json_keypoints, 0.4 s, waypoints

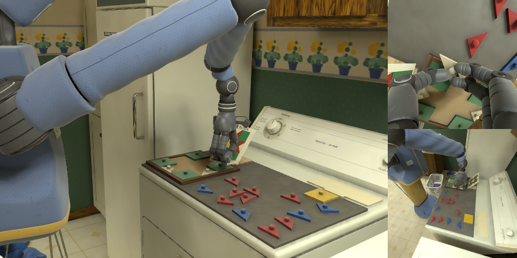R 708 50 64, 1 -1 -100, -79 -61 0, 4, tips 0 -16 159, 15 13 160, -15 8 159. Base. Camera 153 -1168 523, 33 91 -25, 94 -33 1
{"arm": {"points": [707.4, 50.5, 183.8, 717.7, 56.8, 63.8, 699.0, 42.4, 63.8], "thumb": [0.0, -15.6, 158.5], "index": [15.2, 12.7, 160.3], "middle": [-15.2, 8.3, 158.9]}, "base": [0.0, 0.0, 0.000]}

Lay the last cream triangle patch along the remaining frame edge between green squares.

{"arm": {"points": [639.8, 160.4, 184.0, 644.8, 169.5, 64.1, 636.4, 151.3, 64.0], "thumb": [0.0, -13.1, 157.4], "index": [15.2, 9.5, 158.8], "middle": [-15.2, 8.0, 158.7]}, "base": [0.0, 0.1, 0.001]}
